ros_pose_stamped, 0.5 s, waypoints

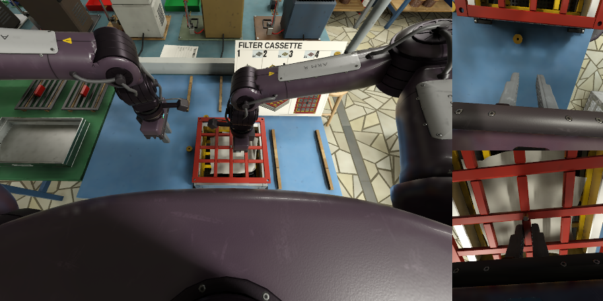R 396 -43 98, 0 -1 -100, 100 -1 0, 12. L 397 199 182, 0 0 -100, -100 1 0, 26. Base. Camera 118 2 668, 42 0 -91, 1 -100 0
right_pose: {position: {x: 0.3957, y: -0.0432, z: 0.0982}, orientation: {x: 0.709, y: 0.705, z: -0.003, w: 0.001}}
right_gripper: {position: 0.0117}
left_pose: {position: {x: 0.3974, y: 0.1986, z: 0.1819}, orientation: {x: -0.705, y: 0.710, z: -0.001, w: 0.000}}
left_gripper: {position: 0.0258}
base: {forward: 0.0000, left: 0.0000, turn_left: 0.000}

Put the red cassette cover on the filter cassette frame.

right_pose: {position: {x: 0.3947, y: -0.0421, z: 0.0866}, orientation: {x: 0.707, y: 0.708, z: 0.001, w: 0.002}}
right_gripper: {position: 0.0000}
left_pose: {position: {x: 0.3974, y: 0.1986, z: 0.1819}, orientation: {x: -0.705, y: 0.710, z: 0.000, w: 0.001}}
base: {forward: 0.0000, left: 0.0002, turn_left: 0.000}
